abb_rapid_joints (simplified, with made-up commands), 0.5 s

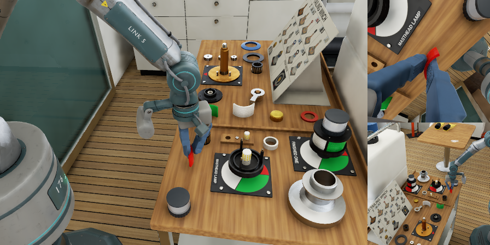R joints 7 35 107 0 37 -99, 558 -63 55, 1 0 -100, -100 -4 -1, 7. Torso joints 182. Camera 473 -624 634, 10 76 -64, 98 -19 -7
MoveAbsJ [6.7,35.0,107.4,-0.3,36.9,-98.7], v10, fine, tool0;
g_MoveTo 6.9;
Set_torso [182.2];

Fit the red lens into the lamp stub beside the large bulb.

MoveAbsJ [7.8,28.8,100.6,-1.1,36.5,-113.1], v300, fine, tool0;
g_MoveTo 0.0;
